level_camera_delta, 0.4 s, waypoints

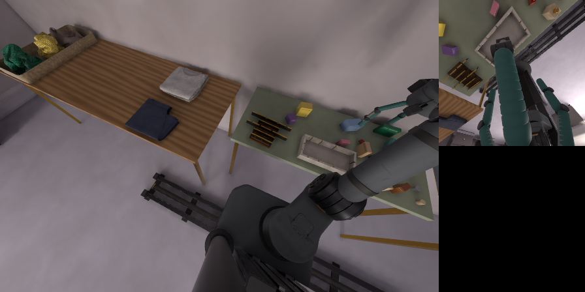R 621 475 311, 0 100 0, 90 0 -43, 128. Base. Camera 812, 0 89 46, 100 0 0

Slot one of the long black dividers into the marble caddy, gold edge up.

R496560502500498500500 B500500500
